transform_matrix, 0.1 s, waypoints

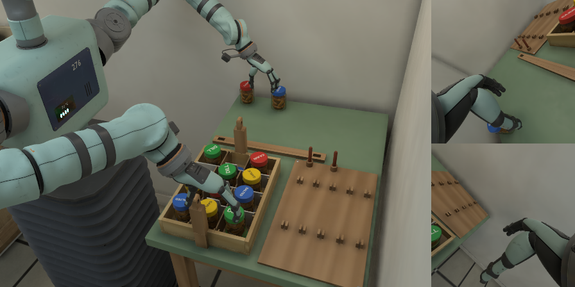R 508 -169 1069, -1 0 -100, 100 0 -1, 81, tips 13 -10 103, 18 89 104, 3 90 105. L 421 473 950, -1 -1 -100, -100 9 0, 61, tips 13 -2 105, 18 -76 106, 3 -76 106. Base. Camera 746 -618 1624, -34 71 -62, 93 36 -9
right matrix: 0.001 1.000 -0.006 0.508 1.000 -0.001 0.000 -0.169 0.000 -0.006 -1.000 1.069; gripper: 0.081; thumb: 0.013 -0.010 0.103; index: 0.018 0.089 0.104; middle: 0.003 0.090 0.105
left matrix: -0.088 -0.996 -0.005 0.421 -0.996 0.088 -0.009 0.473 0.009 0.005 -1.000 0.950; gripper: 0.061; thumb: 0.013 -0.002 0.105; index: 0.018 -0.076 0.106; middle: 0.003 -0.076 0.106
base: 0.000 0.000 0.000

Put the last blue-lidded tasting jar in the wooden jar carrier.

right matrix: 0.000 1.000 -0.002 0.508 1.000 0.000 0.001 -0.170 0.001 -0.002 -1.000 1.069
left matrix: 0.145 -0.989 0.003 0.446 -0.989 -0.145 -0.002 0.528 0.003 -0.002 -1.000 0.947; thumb: 0.013 -0.003 0.105
base: 0.000 0.000 0.001
